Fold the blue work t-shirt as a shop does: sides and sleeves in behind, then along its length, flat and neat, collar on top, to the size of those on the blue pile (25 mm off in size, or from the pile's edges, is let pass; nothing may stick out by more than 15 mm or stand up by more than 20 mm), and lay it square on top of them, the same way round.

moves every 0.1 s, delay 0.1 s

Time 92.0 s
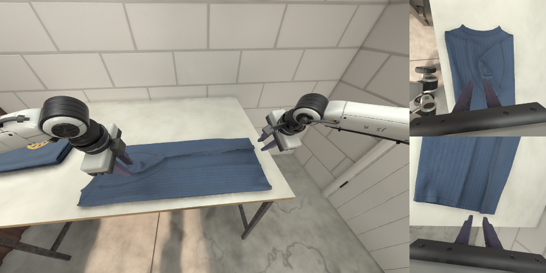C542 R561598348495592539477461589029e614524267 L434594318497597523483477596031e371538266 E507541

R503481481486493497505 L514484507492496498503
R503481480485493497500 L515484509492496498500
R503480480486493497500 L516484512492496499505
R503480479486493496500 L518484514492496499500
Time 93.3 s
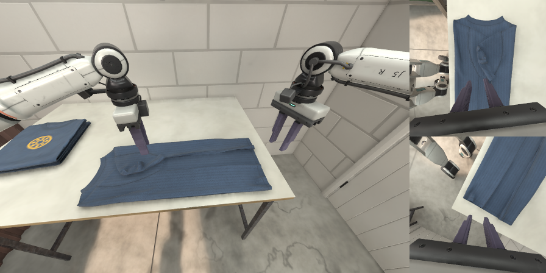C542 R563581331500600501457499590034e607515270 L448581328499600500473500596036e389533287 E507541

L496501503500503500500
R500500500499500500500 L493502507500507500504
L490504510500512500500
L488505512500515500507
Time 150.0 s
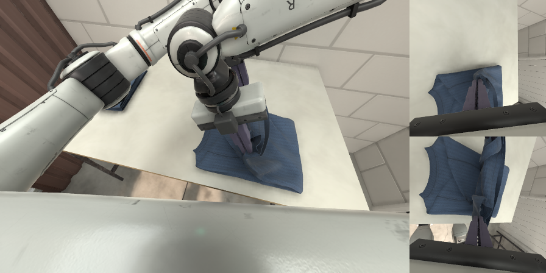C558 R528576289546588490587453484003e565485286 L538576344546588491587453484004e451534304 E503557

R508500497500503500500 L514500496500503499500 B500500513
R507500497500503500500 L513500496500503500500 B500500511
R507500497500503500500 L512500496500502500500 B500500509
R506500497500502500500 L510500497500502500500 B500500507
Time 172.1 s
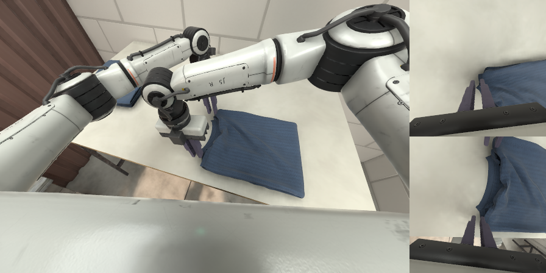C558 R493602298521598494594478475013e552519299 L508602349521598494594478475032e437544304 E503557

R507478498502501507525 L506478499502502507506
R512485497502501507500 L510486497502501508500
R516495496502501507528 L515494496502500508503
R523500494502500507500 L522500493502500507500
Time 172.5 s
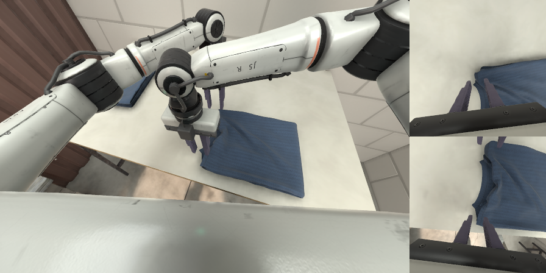C558 R497596297512599497595488473041e561515298 L511596348511599496596488474041e443539305 E503557

R527501492502500507500 L526502491503500507503
R523502493502500506500 L522503492503500507500
R515505496501500505500 L515505495502500505500
R508514498 L507513498
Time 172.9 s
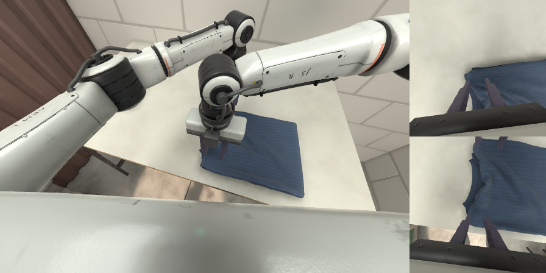C558 R507597295501600500596500473041e581515295 L522597345500600500596500473044e459536303 E503557

R504522499500500501503e502507500 L503521499500500501500
R501522500500500500500e497509502 L501522500
R500517500e497509502 L501518500
R500510499 L500510500
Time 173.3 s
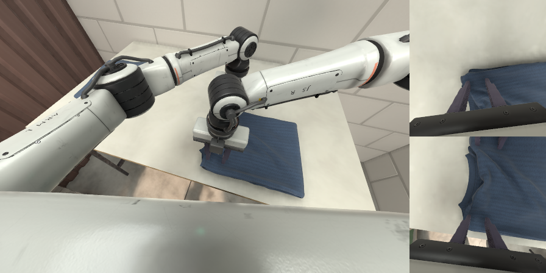C558 R508606294500600500596500473044e581519296 L523606344499600500596501473044e461540301 E503557

hold
R500500500
hold
hold
hold
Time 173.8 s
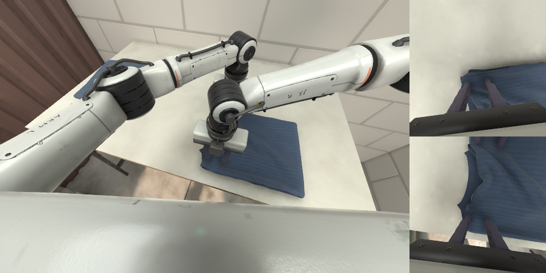C558 R509606294500600500596500472045e581519296 L523606344499600500596501473044e461540302 E503557

hold
R500501500 L500502500
L500503500
R500501500500500500497 L501503500
R500501500500500500509 L501503500
R500502500 L500503500
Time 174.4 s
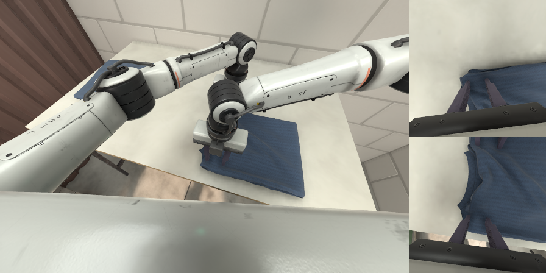C558 R509607294500600500596500473045e581520296 L523607344499600500596501473044e461541301 E503557

L500503500
hold
hold
R500501500 L500502500
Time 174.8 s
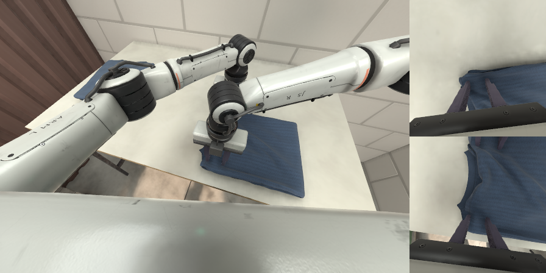C558 R509607294500600500596500473044e581520296 L523608344499600500596501473044e461541301 E503557

hold
hold
R500501500 L500501500
L500502500
R500501500
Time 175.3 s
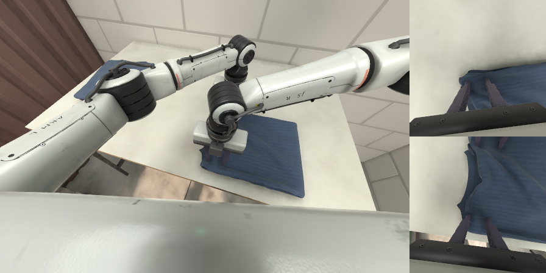C558 R509608294500600500596500473044e581520296 L523608344499600500596501473044e461541301 E503557

R500501500 L500502500
hold
R500501501 L500502500
hold
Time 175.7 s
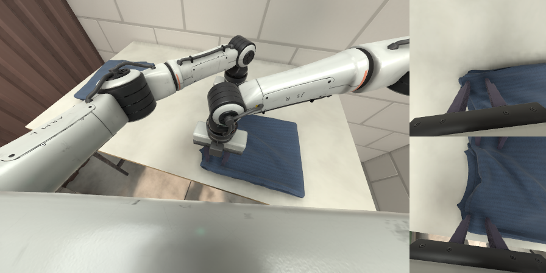C558 R509608294500600500596500473044e581520296 L523609344500600500596501473044e461542301 E503557

R501501500 L500503500
R501501500
R500502500
hold
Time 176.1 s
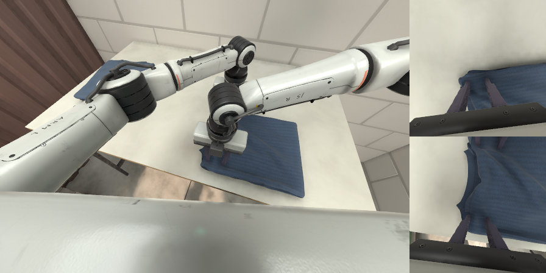C558 R509608294500600500596500473044e581521296 L523609344500600500596500473044e461542301 E503557

hold
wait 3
R501501500500500500493 L500502499500500500492
R502501500 L501502499
R502501500500500500490 L502503499500500500490
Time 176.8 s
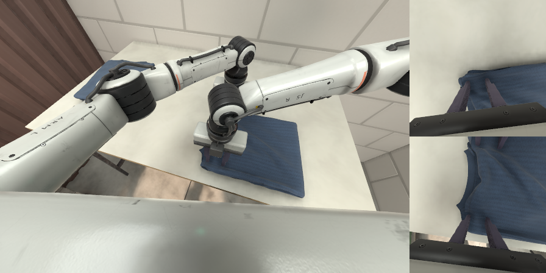C558 R509608294500600500596500472037e582521296 L523609344500600500596500473044e461542301 E503557

R503501500 L503503499
R503501499500500500492 L502502499500500500490
R503501499 L503502499499500500490
R503501499500500500496 L503503499499500500497
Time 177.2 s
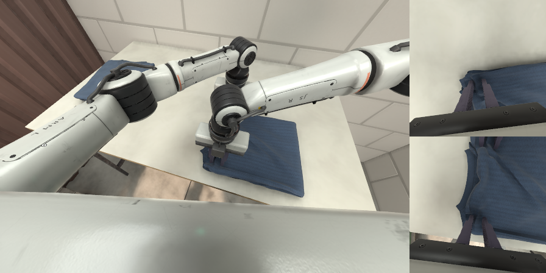C558 R510609294500600501596500472026e583521296 L524609344500600500596500473025e463542301 E503557

R503501499 L504503499
R503501499500500500493 L503502499500500500493
R504502500 L503502499
R504502500499500499495 L503503499500500500494
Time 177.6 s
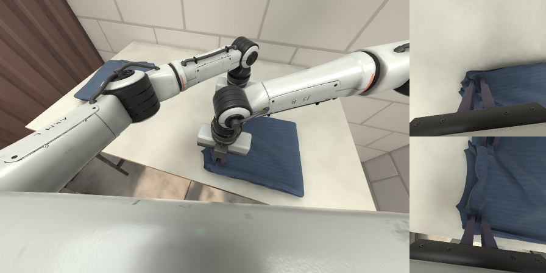C558 R511609294500600501596501472015e584521295 L525609344500600500596500473016e464542301 E503557

R503501499 L504503499
R502501499500500500500 L503503499
hold
hold
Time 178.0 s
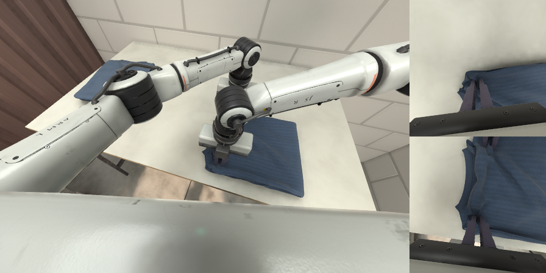C558 R512609293500600501596500472011e585521295 L526609343500600500596500473011e465541300 E503557

R501501500
R501501500500500500494 L501503500500500500495
R501501500500500500494 L501503500500500500495
R501502500500500500494 L501503500500500500495
hold
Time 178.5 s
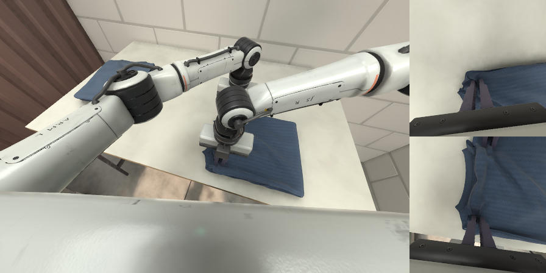C558 R512609293500600501596500472011e585521295 L526609343500600500596500473011e465541300 E503557

R500501500
hold
hold
hold
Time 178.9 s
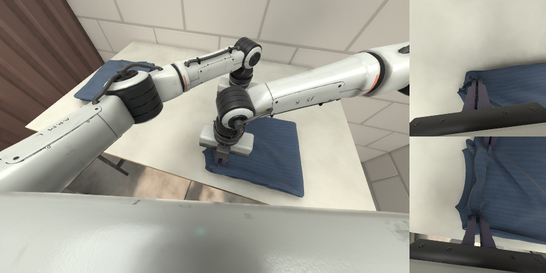C558 R512609293500600501596501472011e585521295 L527609343500600500596500473004e465541300 E503557

hold
hold
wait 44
R501498500499500498500 L500499500499500499500
R502494499498500497500 L501495500499500497500
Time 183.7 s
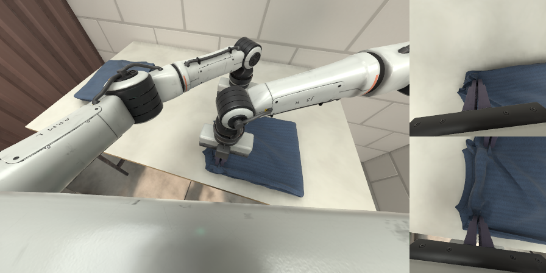C558 R513609293501600500596499472006e584520295 L527609343500600500596500473004e465541300 E503557

R502489499498500496500 L501490500499500495500
R502485499498500494500 L502485499498500494500
R502483500498500494500 L502482499498500494500
R502483500498499494500 L502483500498500494500
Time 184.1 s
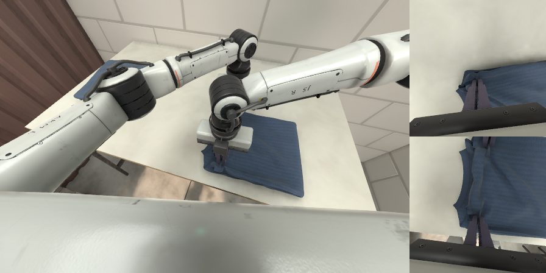C558 R513603293507600497596492473006e582518295 L527604343507600498596493473004e461541301 E503557

R501484500498499494500 L502484501498500494500
R500484500498500494500 L503483500498500494500
R500483500499500494500 L502482500498500494500
R500481500499500494500 L502481500498500494500
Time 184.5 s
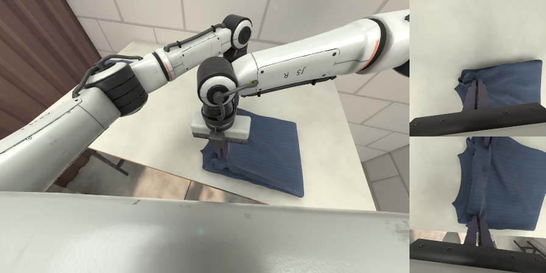C558 R514595293517598495595482474006e576512296 L528595343517598495595482474004e456539303 E503557

R500480500498500495500 L502480501498500495500
R499481500498500495500 L502481501498500496500
R499485500499500495500 L502485500499500496500
R497490501499500496500 L500490500499500496500
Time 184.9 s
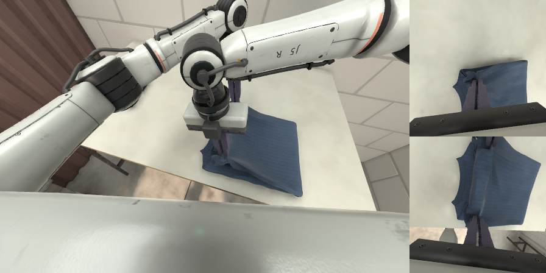C558 R514587293525597492593474474006e571508296 L529587343524597493593475474004e454537304 E503557

R492496503499500497500 L497496501499500497500
R487501504 L494502502
R485505504 L492505503
R486507504 L492507503
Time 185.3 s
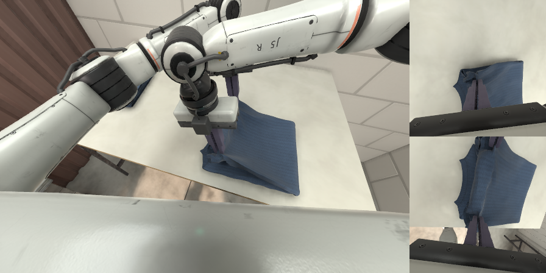C558 R509587294528596491592471474006e564508297 L527587344527596492593472474004e451538304 E503557

R490510504 L493510503
R493514502 L494513502
R495517501 L495516501
R496518501 L496519501e494507499
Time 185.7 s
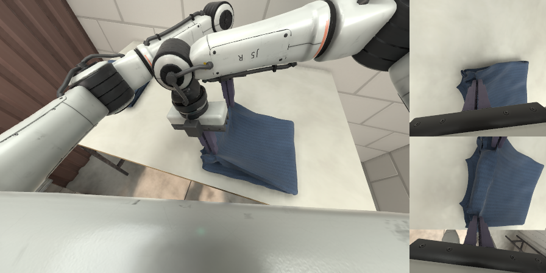C558 R505593295527596492592471475006e560512298 L524593345527596492593472474004e449541304 E503557

R497518501 L497519501
R497517501 L497517501
R498517501 L498517501
R498516500 L498516501
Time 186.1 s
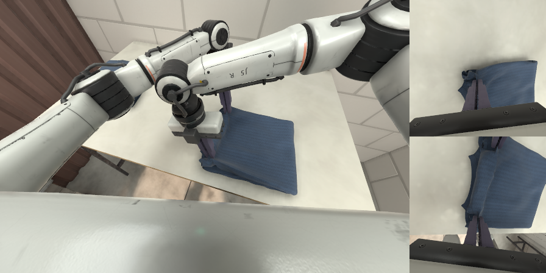C558 R504600296527596491592471474006e558515298 L523600345527596492592472474004e447544304 E503557

R499513500 L499513500
R500509500 L499510500
R500505501 L500505500
hold
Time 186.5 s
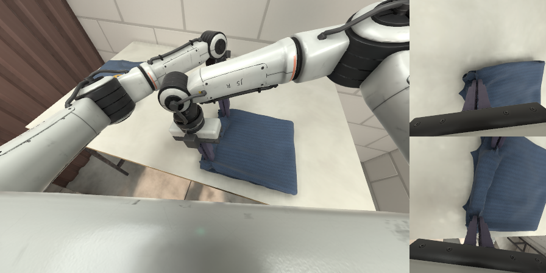C558 R504605296527596492592471474006e557519299 L523605345527596492593472474004e447547303 E503557

R500500500
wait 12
R500500500500500500508 L500500500500500500510
hold
hold
hold
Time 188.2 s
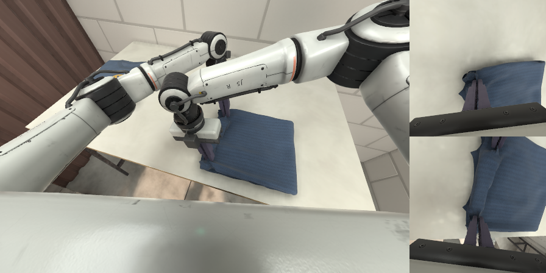C558 R504605296527596492592472474006e557519299 L523605345526596492593472474005e447547303 E503557

hold
hold
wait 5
R497500501501500503508 L496500501501500502509
R493500502502500506530 L493500502502500505530
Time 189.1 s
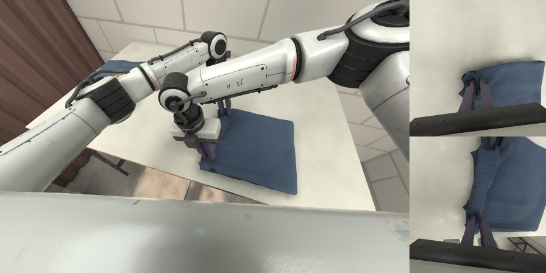C558 R504605296527596492593472474014e558519299 L523605345526596492593473474014e447547303 E503557

R489500503502500508500 L489500504502500507500
R485500504503500509528 L485499505502500509536
R484500505502501507500 L483500505502500508500
R484500504501501505500 L483500505502500505500
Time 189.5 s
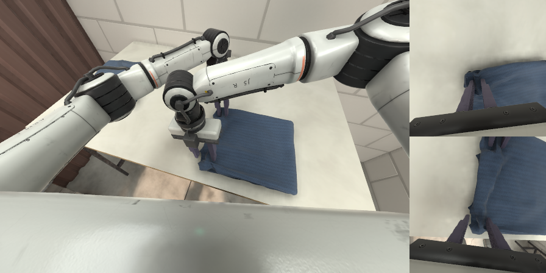C558 R498605298515599496595484473050e560519299 L517605347515599495595484473042e448544304 E503557

R484500504501500504500 L483499506501500503500
R487498504501500503500 L485498504501500503500
R492495503501500502500 L490496503
R496491502501500502500 L494492502501500502500
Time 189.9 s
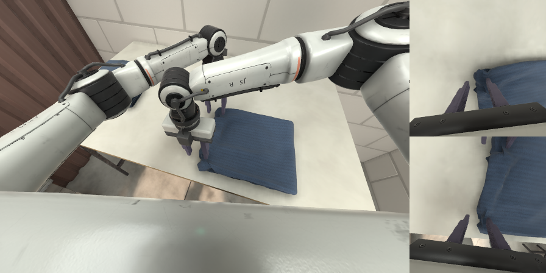C558 R492604299510599497596489473050e559519299 L510604349510599497596489473050e445543304 E503557

R498486501501500502500 L497486501500500502500
R499482500 L498482500500500502500
R499481500500500502500 L499480500
R500482500500500502500 L499481500500500502500
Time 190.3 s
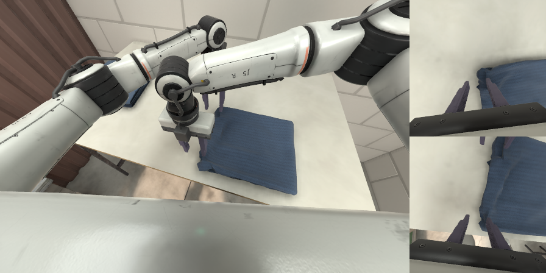C558 R491598300508600498596492473050e560516299 L509598350508600498596492473050e445539305 E503557

R501483500 L501483500501500502500
R503485499501500502500 L502485499501500502500
R505486497 L502486499500500502500
R507486497500500502500 L504486499500500502500
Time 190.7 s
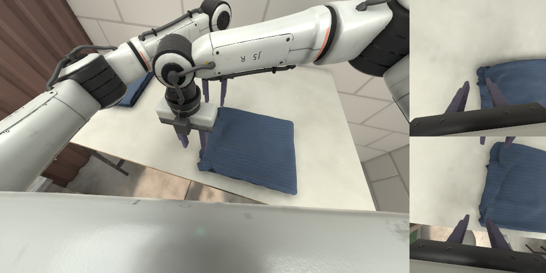C558 R492591299504600499596495473050e564512298 L509591349505600499596495473050e448535305 E503557

R509486497500500502500 L506487499501500502500
R511487496 L507487498501500502500
R512488495501500501500 L508487497500500502500
R513488494501500502500 L509488498500500502500
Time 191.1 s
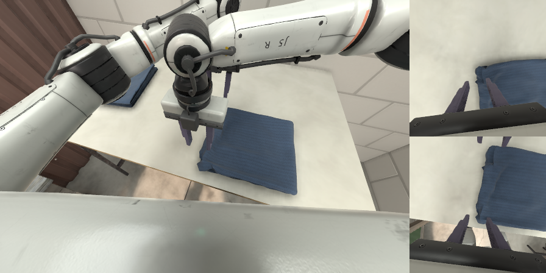C558 R496585298502600499596498473050e569510297 L512585349503600499596497473050e451532305 E503557

R511491495 L508491498
R509494497 L506494498501500501500
R504497499500500500500
R501499499
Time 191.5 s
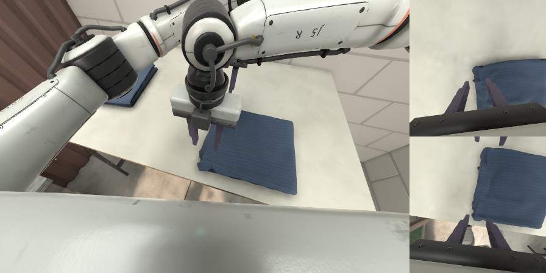C558 R501581296500600500596500473050e576508295 L515581348500600500596500473050e456529304 E503557

hold
hold
R500500502500496500500 L493500501500497500500e492498502
R500501503500492500500 L486500502500493500500
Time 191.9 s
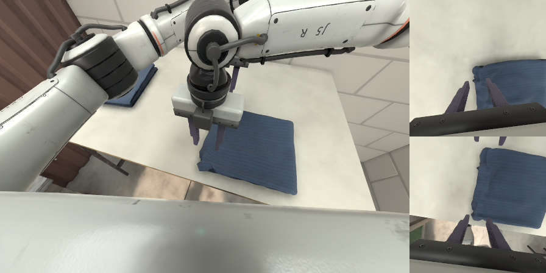C558 R501581296500600500597500475050e576508295 L514581348500600500597500475050e454529304 E503557

R499501504499489500500 L478501503500489500500
R499501505500486500500 L472502503499485500500
R499502505500484500500 L469502503499484500500
R499502506500484500500 L469501503500484500500
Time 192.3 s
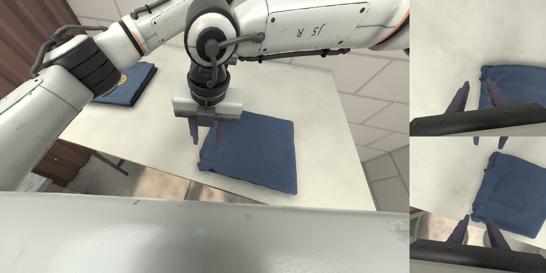C558 R500581298500600500600500495050e576509295 L503581349500600500600500495050e444531306 E503557

R499502506500484500500 L469502503500484500500
R499501505500484500500 L469502504500484500500
R499501505500484500500 L469501504500485501500
R499502506500485500500 L469501503499485501500
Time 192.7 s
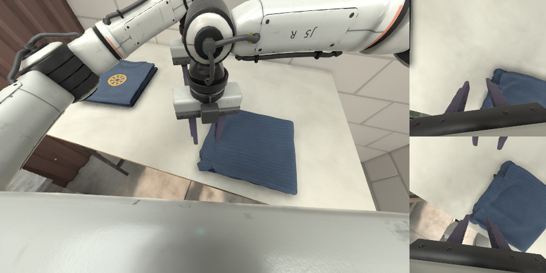C558 R500582300500600500598500519050e575511296 L489582351500600501598500519050e432533305 E503557

R499502506500485500500 L470502503499484500500e476499497
R499502506500484500500 L470502504500484500500
R499502506500484500500 L469501504500484500500e476495496
R499502505500485500500e498500500 L470502503500485500500e477495494
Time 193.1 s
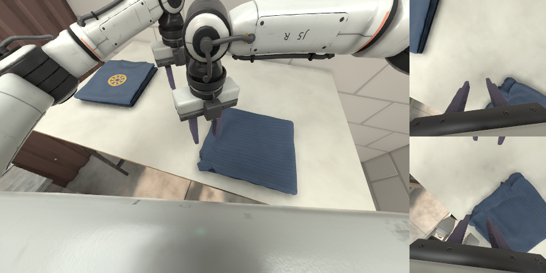C558 R500583303500600499592500539050e575513296 L477583352500600500592500539050e424533304 E503557

R499501504500488500500 L476501503500488500500e483497496
R500500503500491500500 L483500502499491500500
L491500501
R500500501500499500500 L497501500500499501500
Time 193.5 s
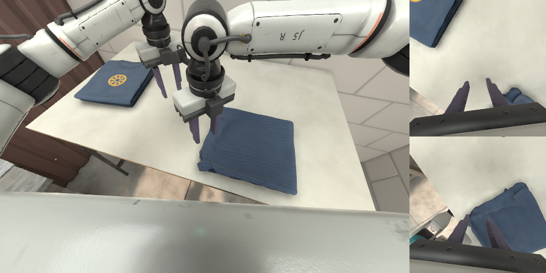C558 R499583304500600499584500554050e574513297 L468583354501600499584500554050e415532302 E503557

L500500500
hold
hold
B500500495
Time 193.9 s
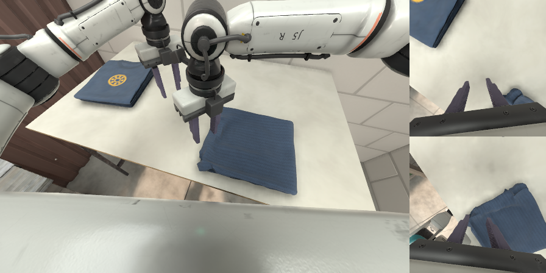C558 R499583304500600499584500554050e574513297 L467583354500600500584500554050e415532302 E503557

L500500500 B500500485
B500500474
R501500500 L501500500 B500500464
R501500500 L501500500 B500500455
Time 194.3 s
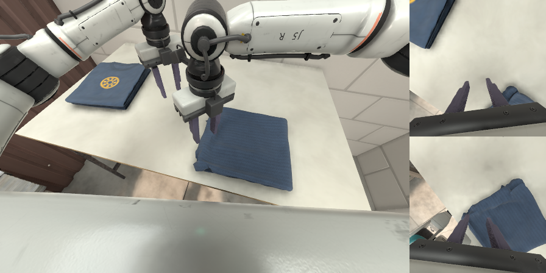C558 R499583304500600499584500554050e574513297 L468583354500600500584500554050e416532302 E503557

L501500500 B500500447
L501500500 B500500439
L501500500 B500500433
R501500500 B500500428
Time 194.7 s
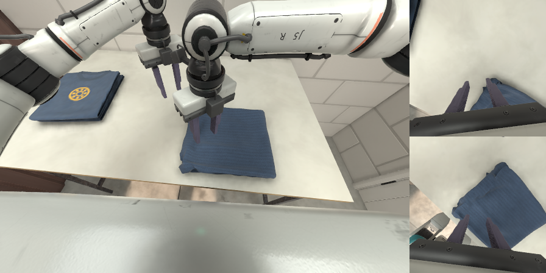C558 R500583304500600499584500554050e574513297 L468583354500600500584501554050e416532302 E503557

B500500425
B500500422
B500500421
L501500500 B500500422
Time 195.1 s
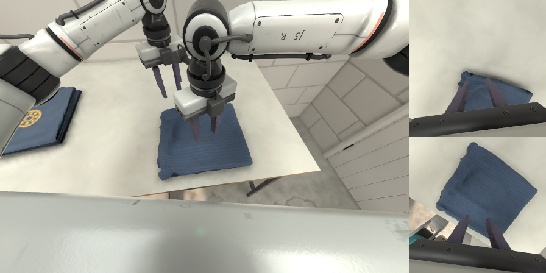C558 R500583305500600499584500554050e572513299 L468583354500600500584501554050e413532300 E503557

B500500425
L500500500 B500500428
B500500433
B500500439
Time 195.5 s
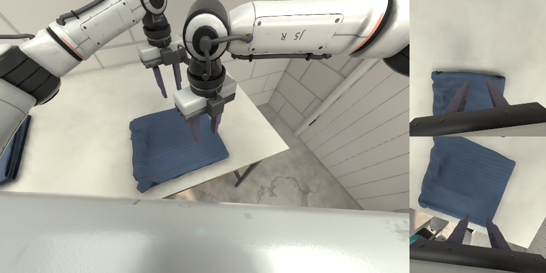C558 R500583305500600499584500554050e572513298 L468583354499600500584501554050e414532300 E503557

B500500446
L499500500 B500500454
R499500500 B500500464
L499500500 B500500474
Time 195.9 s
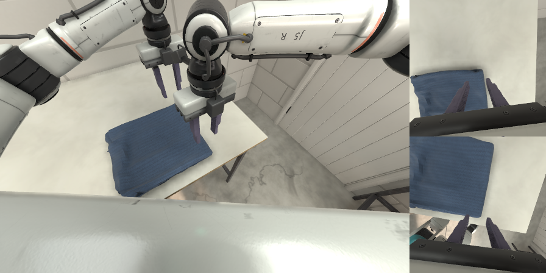C558 R500583305500600499584500554050e574513297 L468583354499600500584501554050e416532302 E503557

L499500500 B500500484
R499500500 L498500500
hold
hold
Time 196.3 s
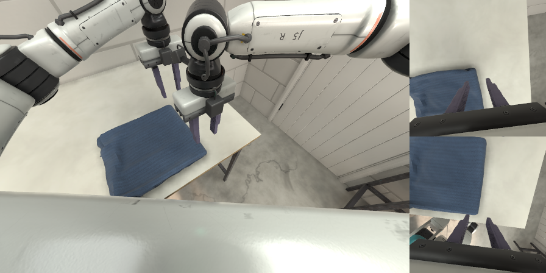C558 R499583304500600499584500554050e574513297 L467583354499600500584501554050e415532302 E503557

hold
R500501500 L500501500
R499505501499500501500 L498505501499500501500
R499510502499499502500 L497510501499499502500
R499516503498499503500 L496516501498499503500
